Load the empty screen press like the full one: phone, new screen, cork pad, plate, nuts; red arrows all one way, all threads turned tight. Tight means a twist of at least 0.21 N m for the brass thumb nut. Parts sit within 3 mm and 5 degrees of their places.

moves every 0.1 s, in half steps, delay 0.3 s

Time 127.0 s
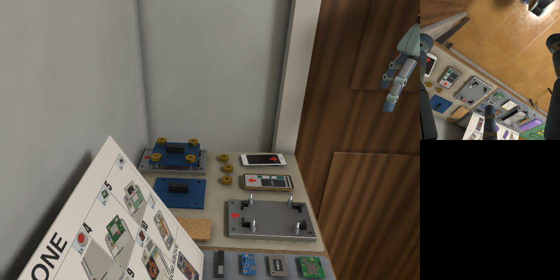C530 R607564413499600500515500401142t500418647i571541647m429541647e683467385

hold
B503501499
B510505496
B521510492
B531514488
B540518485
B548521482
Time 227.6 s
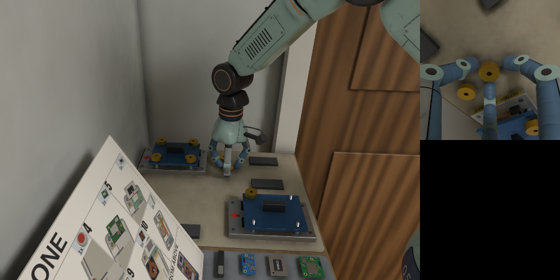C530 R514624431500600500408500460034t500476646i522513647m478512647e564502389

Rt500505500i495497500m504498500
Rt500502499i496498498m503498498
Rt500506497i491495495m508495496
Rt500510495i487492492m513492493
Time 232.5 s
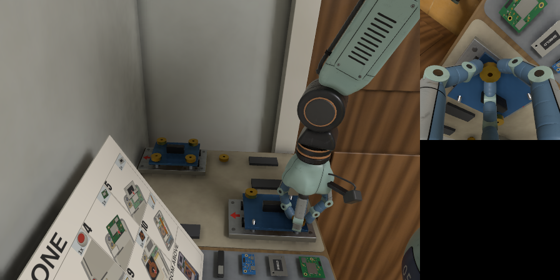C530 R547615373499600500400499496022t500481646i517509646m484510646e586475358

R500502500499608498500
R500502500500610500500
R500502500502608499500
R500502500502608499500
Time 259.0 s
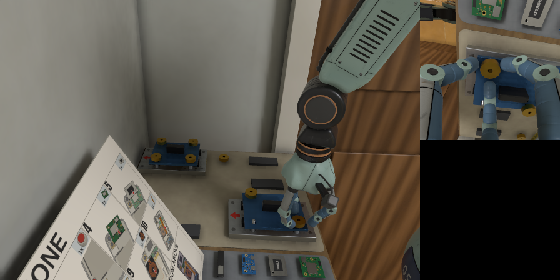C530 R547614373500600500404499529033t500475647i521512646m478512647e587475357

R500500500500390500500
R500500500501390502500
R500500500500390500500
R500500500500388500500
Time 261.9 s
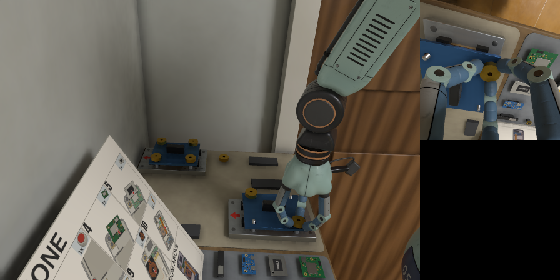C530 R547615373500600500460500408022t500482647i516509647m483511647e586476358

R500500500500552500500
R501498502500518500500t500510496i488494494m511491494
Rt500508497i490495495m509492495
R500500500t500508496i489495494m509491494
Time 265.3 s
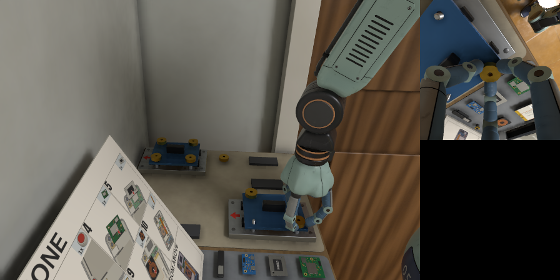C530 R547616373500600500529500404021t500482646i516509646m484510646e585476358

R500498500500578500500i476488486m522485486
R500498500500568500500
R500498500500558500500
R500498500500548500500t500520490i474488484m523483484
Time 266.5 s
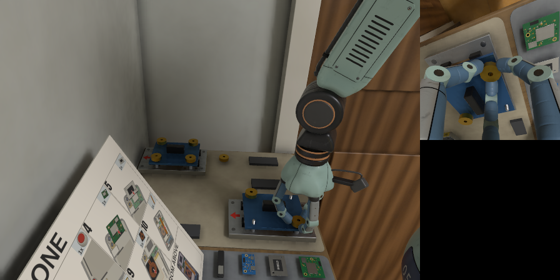C530 R547616373500600500419500441021t500482646i517507646m485511646e585476358

R500498500500520500500
R502498499500518500500i465489477m526475478
R502498499500518500500
R500498500500518500500
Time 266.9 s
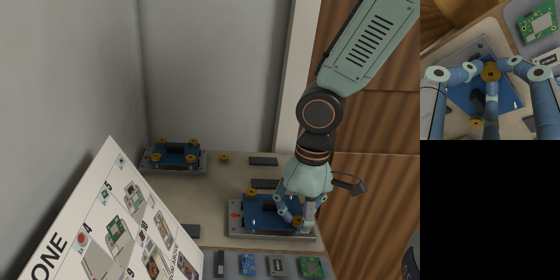C530 R547616373500600500411500454021t500482646i518507646m486512646e585476358

R500498500502518499500
R500498500502518499500i464490476m525474477
R500498500500516500500
R502498499500516500500
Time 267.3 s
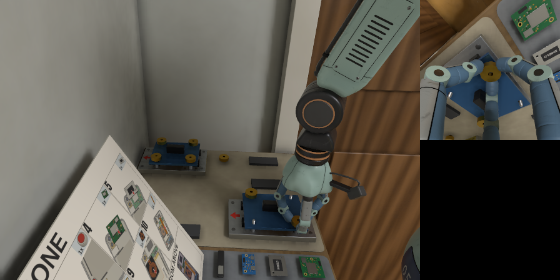C530 R547616373500600500406500466021t500482646i518507646m486512646e585476358

R502498499500516500500t501525485m524473477
R500498500500514500500
R500498500500514500500t501525485i463491476m524472477
R500498500500516500500
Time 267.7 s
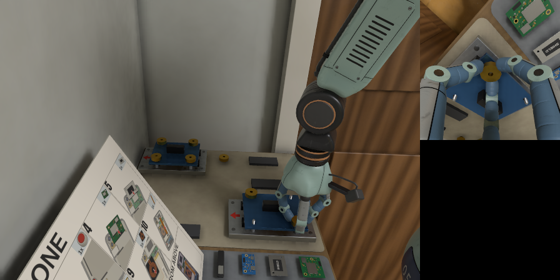C530 R547616373500600500403500476021t500482646i517507646m486512646e585476358

R499498503500514500500t501525486i464493477m525470477
R500498504500512500500
R500498504500512500500t501525486i465495477m525469476
R500498504500512500500
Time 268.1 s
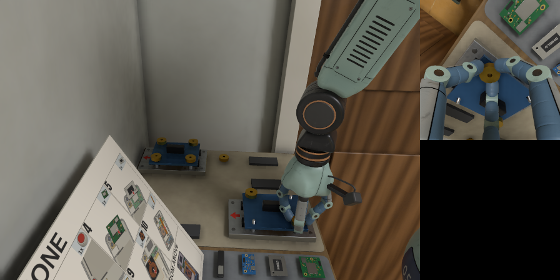C530 R547616373500600500401500486020t500483646i516506646m485513646e585476358

R500498504500510500500t501525485i464496477m524467475
Rt501525486
hold
Rt501525486i464498478m523466475
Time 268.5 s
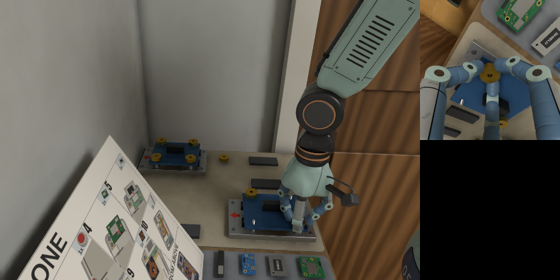C530 R547616373500600500400500493020t500483646i516505646m485514646e585476358

Rt501519490i471495483m521473481
Rt500507497i490498496m508492496
Rt500499500i501501500m499500500
Rt500497500i502502500m497501500
Rt500495500i502503500m495501500
Rt500493500i503506500m493500500
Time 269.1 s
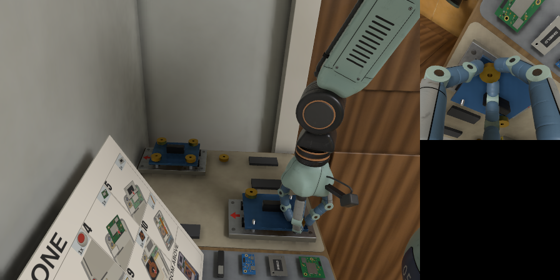C530 R547615373500600500400500494021t500482646i517505646m485514646e585476358

Rt500495500i504507500m491500500
Ri502505500m490500501
Rm490499501
Rm489499502
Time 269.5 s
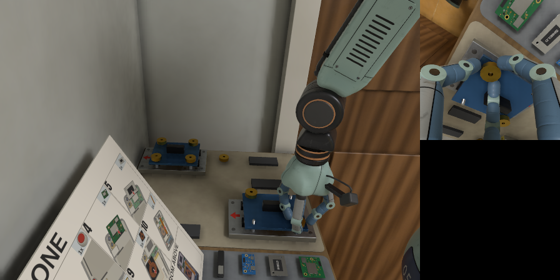C530 R547615373500600500400500495029t500477646i521508646m484516646e586476358

Rm488499502
Rm487498502
Rm487498502
R500500504t500499500i501500500m485498502
R497478510m484498502
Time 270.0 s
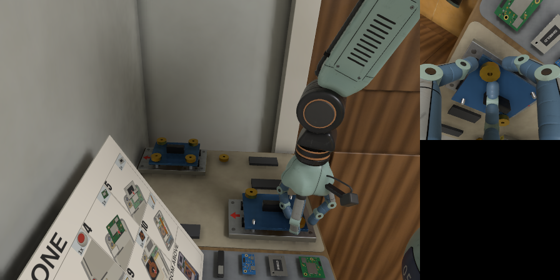C530 R547615373500600500400500495034t500474646i523513646m482515645e586475358

R491458522m485499502
R474464557m490500502
R453480592500498500500m502501501
R444494613m509501499
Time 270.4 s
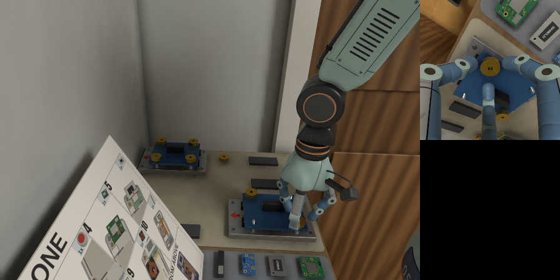C530 R547611374500600500400500495040t500473646i523513646m471511646e588475357

R442498618m510501499
R444500617500498500500
R444500617
R442502620
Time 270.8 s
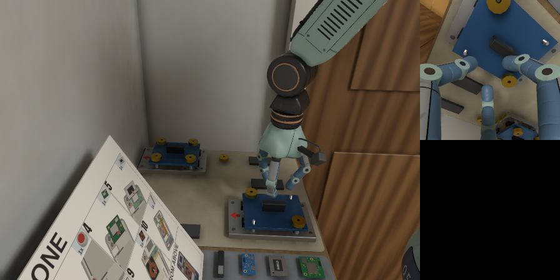C530 R537607394500600500400500494040t500473646i523513646m472513647e585477363

R444502617
R444502617
R446504612503498501500
R456520589
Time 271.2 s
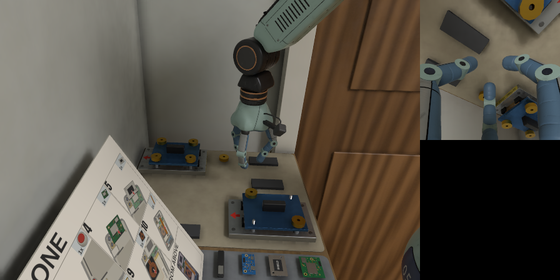C530 R524607420501600499400500493038t500473646i523513646m476513647e576486377

R471538558
R485544527
R495540508
R500524500
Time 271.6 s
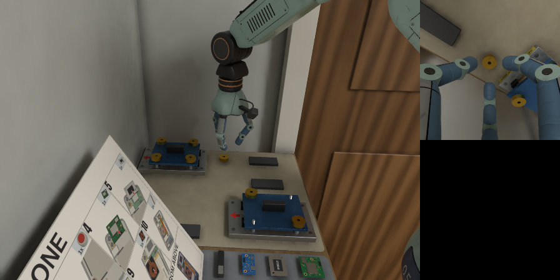C530 R513610442501600499400501493038t500473646i523513646m476513647e568499391

hold
hold
hold
R497514499
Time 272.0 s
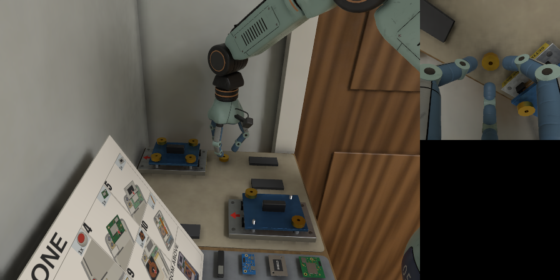C530 R512617444500600500400500492038t500473646i523513646m476513647e565505394

R497528497
R497532499
R500526500
R500516500
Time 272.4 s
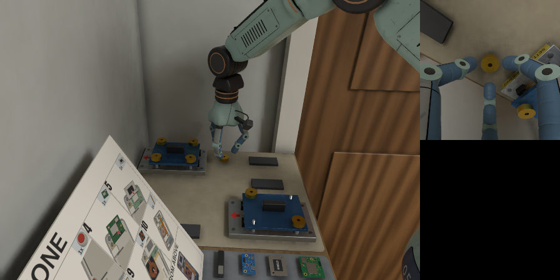C530 R512619444500600500400500492038t500473646i523513646m476513647e564506395

hold
hold
hold
Rt500504500i496498500m505498500
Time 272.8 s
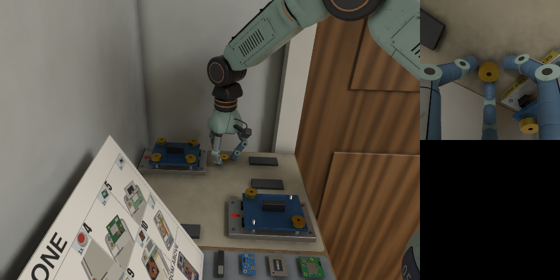C530 R512624444500600500400500492038t500473646i523513646m476513647e563509396

hold
Rt500504500i496498500m505498500
Rt500504500i496498500m505497500
Rt500504500i496498500m504497500
Rt500501500i496498500m505497500
Rt500498500i496498500m500500499
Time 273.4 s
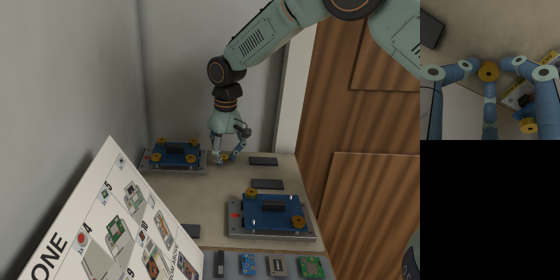C530 R512624444500600500400500492030t500477646i520511646m480511647e563509396

Rt500502499i497499499m504498498
Rt500508497i493496496m509495495
Rt500510497i491495495m511493495
R500486500500496500500t500508497
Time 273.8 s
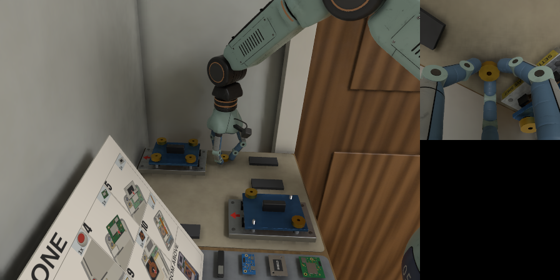C530 R512624444500600500400500492025t500478647i517509647m483510647e563509396

R502464499500490500500
R508440488498472501500
R521422471498446501500
R536432448500424500500
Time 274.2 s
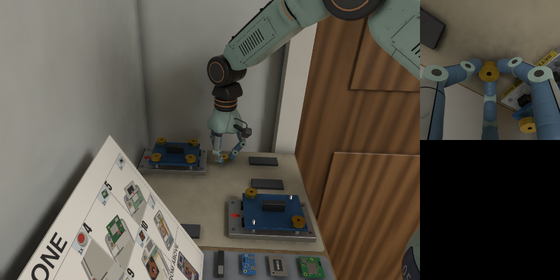C530 R512623444500600500400500491022t500480646i516509646m484510646e563508395

R553464425500406500500t500509497i490494495m511493495
R561488413497398499500t500510496i489493494m512492494
R564498410497396499500t500511495i487493493m514491493
R566500407498392501500
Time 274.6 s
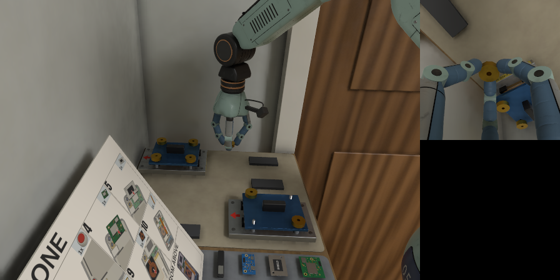C530 R516608437499600500411500455022t500480646i516509646m484510647e569496388

R567500406500392500500
R566500409500394500500
R564498410497394499500
R555502424497408499500
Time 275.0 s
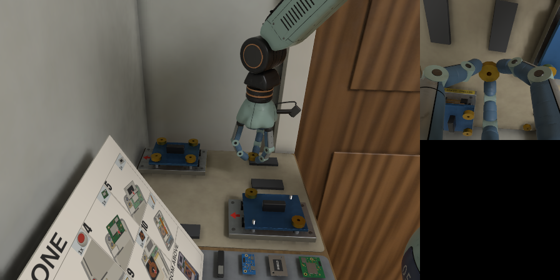C530 R531607418499600500470500405022t500480646i516509646m484510647e578484377

R542510441497428499500
R526518462499452498500
R513524482500474500500
R504522494498488501500t500509497i490493495m512492494
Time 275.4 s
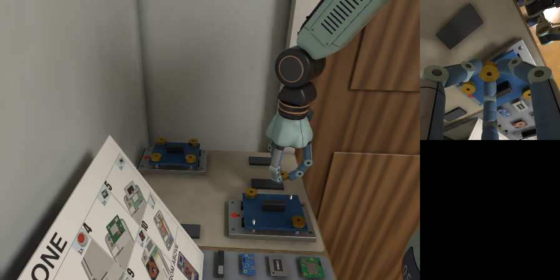C530 R545607399499600500544500410022t500480646i516509646m484510647e588476366

R500510500t500507497i492495496m509493495
hold
hold
hold
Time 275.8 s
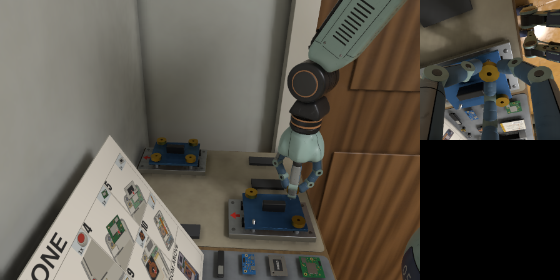C530 R549612394500600500565500424022t500480646i516509646m484510647e587476365

R498506501502500499500
R498512501
R500512500
R500510500
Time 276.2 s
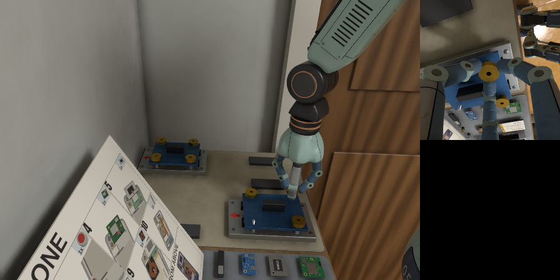C530 R548612394500600499565500424022t500480646i516509646m483509647e587476365

R500506500
hold
Rt500509496i490493495m511493495
Rt500511496i488493494m512492494
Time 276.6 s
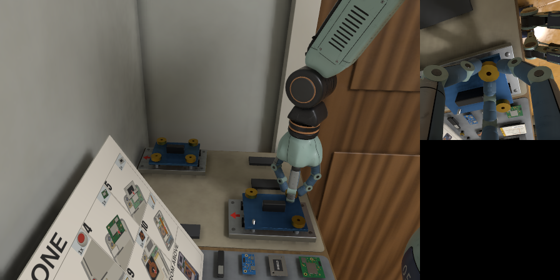C530 R548614394500600500565500424022t500480646i516509646m484509647e585477367

R500502500500504500500t500511495i488492493m513491493
R499502498500520500500
R499502498499540498500
R498502501499564498500i487493494
R498502501502584499500
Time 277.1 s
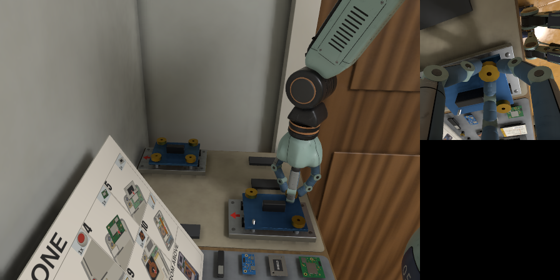C530 R548615394500600500564500423022t500480646i516509646m484509646e585477367

R498502501502598499500i486495494m510489494
R498500501502606499500
R499502503502610499500
R499502503502610499500
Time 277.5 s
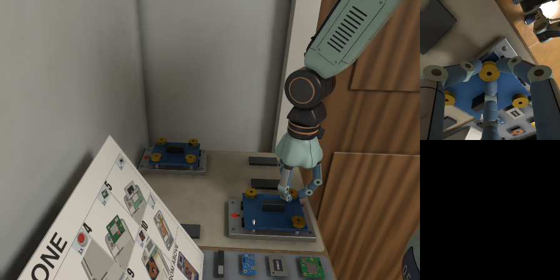C530 R548615394500600500524500403022t500480646i517508646m485510646e585478367

R499500503500608500500
R501500502501608502500
R501502502502608499500
R501502502502610499500
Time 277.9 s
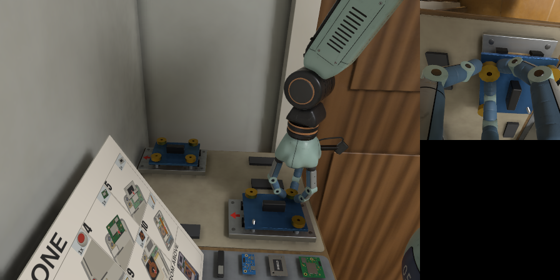C530 R548615394501600500446501416022t500480646i516509646m484509647e584478367

R501500502500608500500
R501500502500610500500
R501502502502608499500
R503502501502610499500
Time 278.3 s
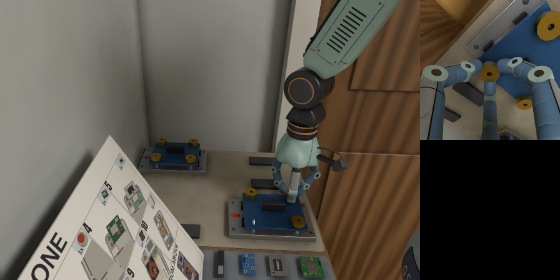C530 R548615394500600500401500483022t500480646i516509646m484509647e584478367

R503500501502608499500
R503500501500610500500
R502502499500608500500
R502500499502608499500
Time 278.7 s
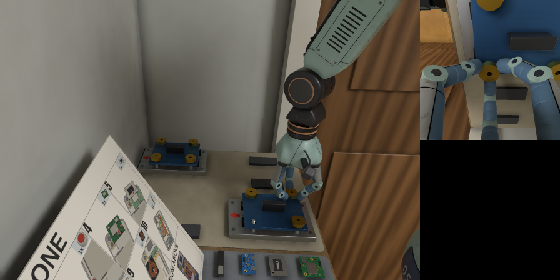C530 R548615394500600500421500561022t500480646i516509646m484509647e585478367

R502500499502610499500
R502502499500610500500
R502500499500608500500
R500500500502608499500
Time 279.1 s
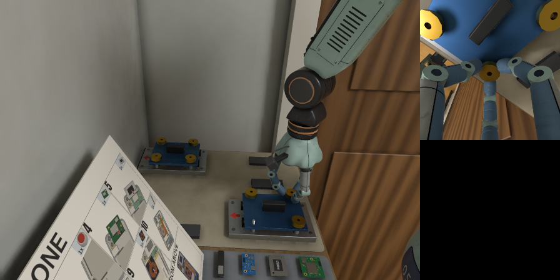C530 R548615395500600500503500600022t500480646i516509646m484509647e585478367

R500500500502608499500
R500500500502610499500
R500500500502610499500
R499500498500608500500
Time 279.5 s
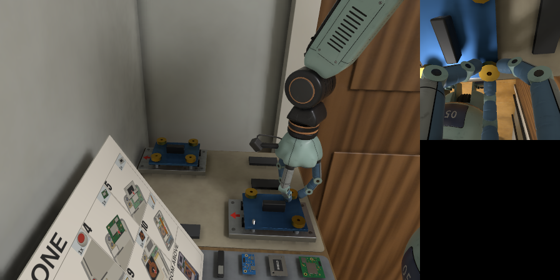C530 R548615395500600500568500574022t500480646i516509646m484509647e585478367

R500500500501610502500
R500500500502602499500
R498500501502562499500
hold
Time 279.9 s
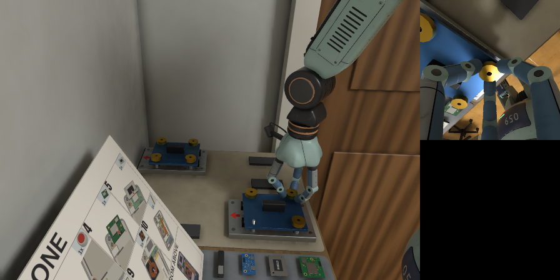C530 R548615394500600500600500499022t500480646i516509646m484509647e585478367

Rt500509497i490493494m511491494
R498500501500500500500t500510496i488492493m512490493
Rm513490493
Rt500508497i490494495m510492495
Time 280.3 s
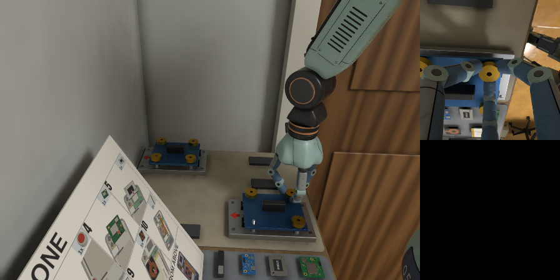C530 R548615394500600500588500452022t500480646i516509646m483509647e585478367

R498500501500494500500t500503499i497498498m503497498
R498500501500484500500t500499500i501501500m499500500
R500498500500464500500t500497500i503501500m497502500
R500496500500442500500t500495500i504501500m497502500
R500496500498416501500
R500496500498396501500t500499500i502501500m497502500
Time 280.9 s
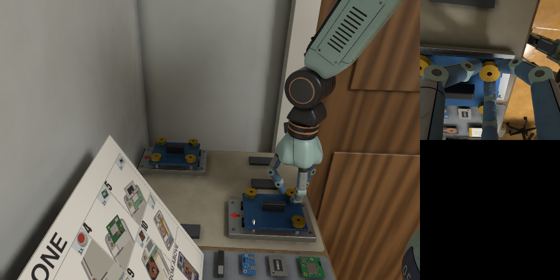C530 R548615394500600500592500460025t500479646i517511647m482510647e585478367

R500496500500388500500
R500498500500388500500i501501500
R500500500498386501500t500499500m500500499
R500500500498388501500i501501500
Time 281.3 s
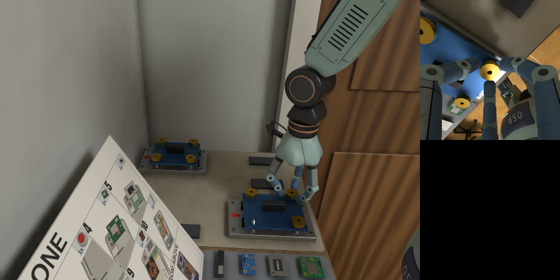C530 R548614394500600500599500516032t500475646i520511646m479512647e585477366

R500500500498386501500
R500500500500388500500
R500500500500386500500
R500500500497386499500
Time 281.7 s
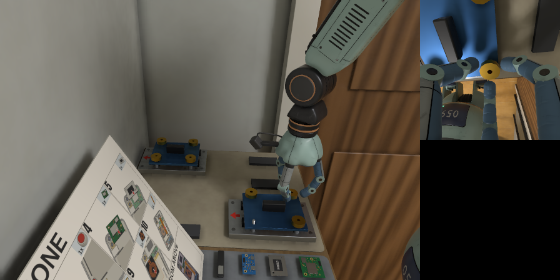C530 R548613394500600500552500585034t500475646i521512646m478512646e586477366

R500500500497386499500
R500500500500388500500
R500500500500386500500
R500500500498386501500
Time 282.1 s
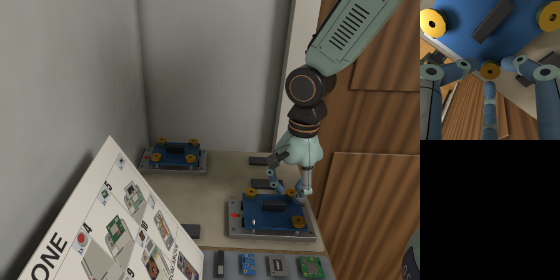C530 R548613394500600500469500595034t500475646i522512647m478512646e585477366

R500500500498386501500
R500500500498386501500
R500500500500386500500
R500500500500388500500
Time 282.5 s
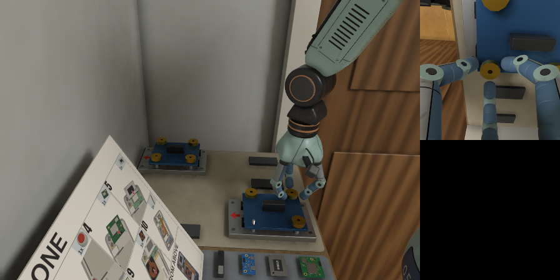C530 R548613394500600500408500539034t500475646i522512647m478512646e585477366

R500500500500386500500
R500500500500388500500
R500500500499386498500
R500502500497386499500
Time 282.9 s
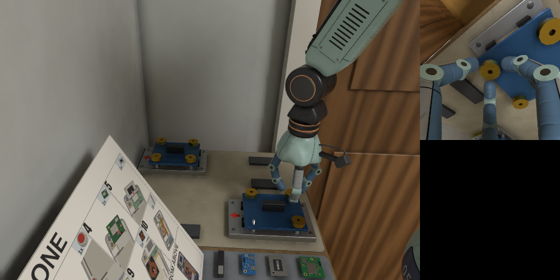C530 R548613394500600500411500454034t500475646i522512646m478512646e586477366

R500502500498386501500
R500502500498386501500
R500502500500386500500
R500504500500394500500
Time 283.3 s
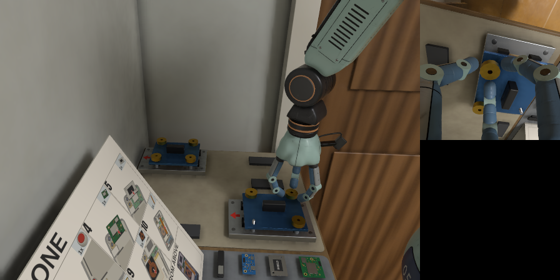C530 R548614394500600500476500403034t500475646i522512646m478512646e585477366

R502502499500436500500
R500502500500478500500m499502501
R500500500500496500500
hold
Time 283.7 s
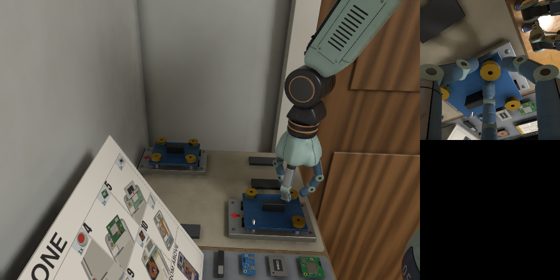C530 R548614394500600500557500418033t500475646i522512646m479511646e585477366

hold
Rt500504500i496498500m504497500
hold
Rt500504500i496498500m505497500
Rt500504500i496497500m505498500
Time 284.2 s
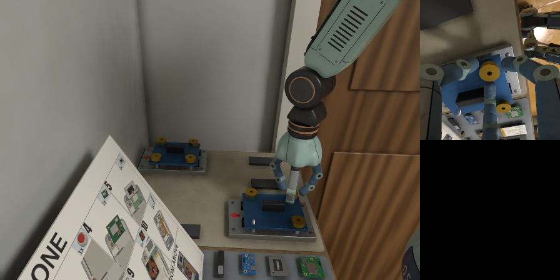C530 R548614394500600500565500424034t500475646i522513646m478513647e585477366

Rt500504500i496497500m501500500
Rt500501500i499499500m502499499
Rt500504498i494497497m508496496
Rt500507496i490494494m512493494
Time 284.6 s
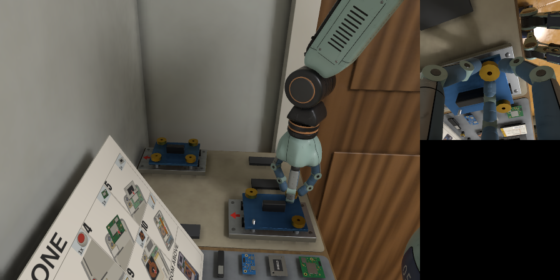C530 R548614394500600500565500424025t500479647i517510647m482510647e585477366

R500500500500502500500
R500500500500516500500
R500500500500532500500i492495496
R498500501500554500500
R499500503500576500500i491496496m509494496
R501500502500592500500
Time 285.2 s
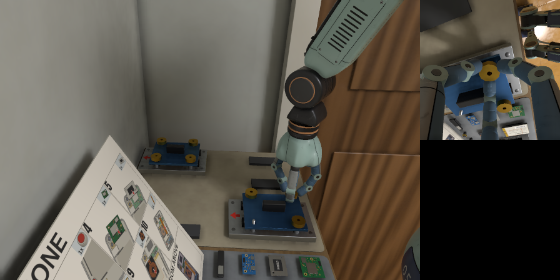C530 R548614394500600500561500421023t500480646i516509646m483510646e585477367

R501500502500604500500i489496495m509492495
R501500502502610499500t500508497i488496494m511491494
R500500500502612499500t500509496i486495493m512490493
R500500500500610500500i486494493m513489493
